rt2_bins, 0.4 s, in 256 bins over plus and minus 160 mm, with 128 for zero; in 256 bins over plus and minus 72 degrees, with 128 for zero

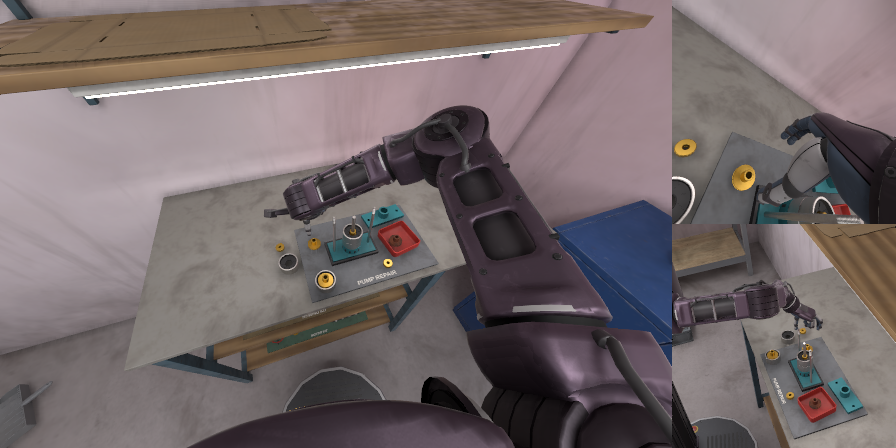R 533 13 1031, -1 -1 -100, 99 -16 -1, 68, tips 13 -1 105, 20 79 105, 6 79 105, -8 34 56, -17 33 50. Base. Head -7 52. Camera 127 -10 1521, 62 -8 -78, -12 -99 0

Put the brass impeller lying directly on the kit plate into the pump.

0 128 127 84 128 128 128 41 128 128 128 128 128 128 128 128 128 128 128 128 128 128 128 128 128 128 128 128
